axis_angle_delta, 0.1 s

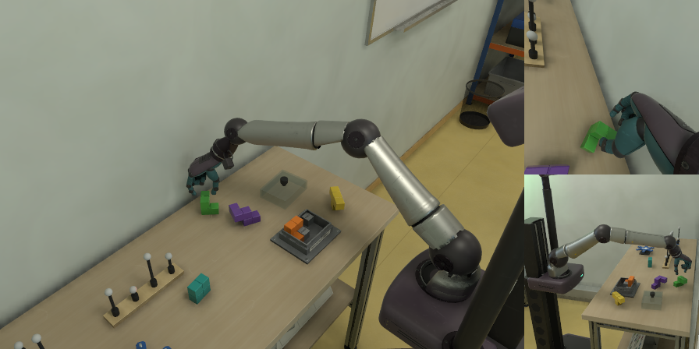R 754 200 89, 0 0 -100, 69 72 0, 28, tips 15 17 124, 15 77 125, 6 44 74, -10 40 66, -21 39 60. Base. Camera -112 839 1008, 54 -56 -63, -72 -69 -1

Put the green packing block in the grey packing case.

position: 0.1 -0.1 -2.2; rotation: 0.30 -0.58 0.76 0.3; gripper: 2.2; thumb: 0.0 0.4 0.0; index: 0.0 -0.5 0.0; middle: 0.0 0.0 0.0; ring: 0.0 0.0 0.0; little: 0.1 0.0 -0.1
base: 0.0 0.0 0.0
